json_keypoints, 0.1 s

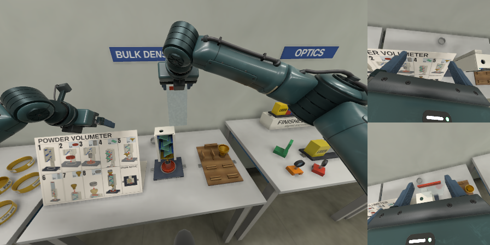R 571 28 473, 78 10 -61, 13 -99 0, 77. L 507 336 344, 70 0 -72, -2 -100 -1, 106. Base. Camera 118 0 606, 84 0 -54, 0 -100 0
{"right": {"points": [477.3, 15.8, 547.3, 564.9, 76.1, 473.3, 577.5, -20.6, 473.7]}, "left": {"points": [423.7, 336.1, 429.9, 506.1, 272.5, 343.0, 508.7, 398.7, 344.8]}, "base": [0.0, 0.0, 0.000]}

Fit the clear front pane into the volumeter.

{"right": {"points": [457.0, 57.6, 542.0, 545.3, 113.1, 468.4, 556.7, 26.2, 468.6]}, "left": {"points": [423.6, 336.2, 430.0, 506.0, 272.6, 343.1, 508.6, 398.7, 344.9]}, "base": [0.0, 0.2, 0.000]}
